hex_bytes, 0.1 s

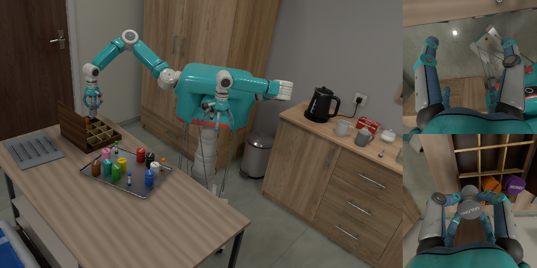R -514 932 1740, 0 100 0, -100 0 3, 38, tips 0 -25 123, 24 0 123, 0 26 123, -27 0 123. L 165 763 1392, 0 100 0, -99 0 10, 126, tips 0 73 123, 73 0 123, 0 -73 123, -73 0 123. Base. Camera 1071, 6 51 86, 99 -12 0

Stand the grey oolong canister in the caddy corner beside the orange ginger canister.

8007FE83381D801800D1D80080080080080080080080080080080080C800800800800800800000800800800800800800800800800800800800800800800
